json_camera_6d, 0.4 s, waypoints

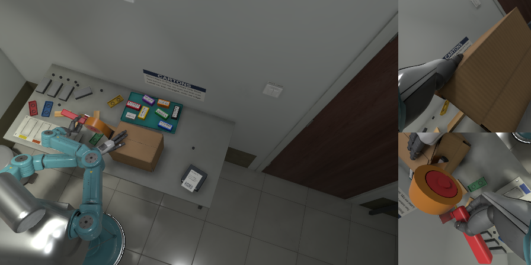R -660 -77 1625, 32 -83 45, 6 49 87, 15, tips 21 33 123, 19 66 126, 4 60 125. L -475 83 1701, 25 7 97, -63 77 11, 30, tips 56 -104 75, 27 -144 97, 5 -154 102. Base. Camera 1758, 8 -40 -91
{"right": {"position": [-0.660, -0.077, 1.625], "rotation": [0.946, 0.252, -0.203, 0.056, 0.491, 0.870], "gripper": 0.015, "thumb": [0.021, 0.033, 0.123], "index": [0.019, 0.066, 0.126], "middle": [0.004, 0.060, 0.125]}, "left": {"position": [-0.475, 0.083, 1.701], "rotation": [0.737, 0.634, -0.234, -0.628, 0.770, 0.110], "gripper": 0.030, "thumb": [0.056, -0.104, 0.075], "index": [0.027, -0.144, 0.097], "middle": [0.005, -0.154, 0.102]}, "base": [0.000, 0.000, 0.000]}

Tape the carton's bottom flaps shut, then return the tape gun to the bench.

{"right": {"position": [-0.659, -0.069, 1.644], "rotation": [0.944, 0.247, -0.218, 0.070, 0.496, 0.865], "gripper": 0.000, "thumb": [0.007, 0.056, 0.113], "index": [0.020, 0.042, 0.117], "middle": [0.004, 0.053, 0.122]}, "left": {"position": [-0.478, 0.088, 1.713], "rotation": [0.741, 0.636, -0.214, -0.635, 0.768, 0.083], "gripper": 0.027, "thumb": [0.058, -0.103, 0.076], "index": [0.025, -0.140, 0.100], "middle": [0.003, -0.150, 0.106]}, "base": [0.000, 0.000, 0.000]}
